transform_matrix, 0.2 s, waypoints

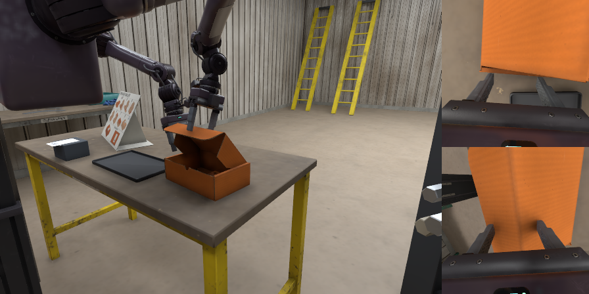R 433 -59 998, -32 0 -95, 95 1 -32, 75. L 472 103 903, 2 -32 -95, -100 -5 0, 75. Base. Camera -81 -719 1181, 65 71 -28, 74 -68 -2
right matrix: -0.007 0.949 -0.316 0.433 1.000 0.007 -0.001 -0.059 0.001 -0.316 -0.949 0.998; gripper: 0.075
left matrix: 0.045 -0.999 0.018 0.472 -0.947 -0.049 -0.317 0.103 0.317 -0.003 -0.948 0.903; gripper: 0.075
base: 0.000 0.000 0.000

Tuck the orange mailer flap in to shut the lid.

right matrix: -0.042 0.969 -0.245 0.426 0.999 0.041 -0.010 -0.059 0.000 -0.245 -0.970 0.988
left matrix: 0.045 -0.999 0.017 0.470 -0.950 -0.048 -0.310 0.102 0.310 -0.002 -0.951 0.889
